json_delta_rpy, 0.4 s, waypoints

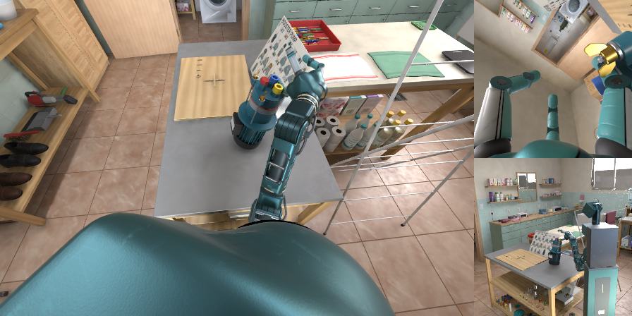R 619 198 334, 74 66 10, -65 75 -11, 80, tips 0 -33 153, 68 39 154, -29 17 153. Base. Head 34 57. Camera 87 40 628, 45 30 -84, 56 -83 0

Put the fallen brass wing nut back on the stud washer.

{"arm": {"position": {"x": -19.4, "y": 25.8, "z": 6.9}, "rotation": {"roll": -5.8, "pitch": -4.8, "yaw": 0.6}, "thumb": {"thumb_x": 0.0, "thumb_y": -0.7, "thumb_z": 0.8}, "index": {"index_x": 1.2, "index_y": 1.0, "index_z": -3.6}, "middle": {"middle_x": 0.1, "middle_y": 0.1, "middle_z": -0.1}}}
